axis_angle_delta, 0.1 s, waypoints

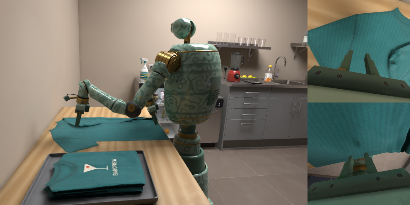R 180 125 48, -24 -24 -94, 70 -72 0, 31. L 438 535 84, 16 15 -98, 70 -72 0, 34. Base. Camera -565 1327 523, 52 -82 -24, -83 -55 5

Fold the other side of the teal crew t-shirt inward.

right position: 0.0 0.0 0.1; rotation: 0.88 -0.47 0.08 0.6
left position: 0.0 0.0 0.0; rotation: -0.90 -0.14 0.42 0.5
base: -5.3 5.4 -0.1
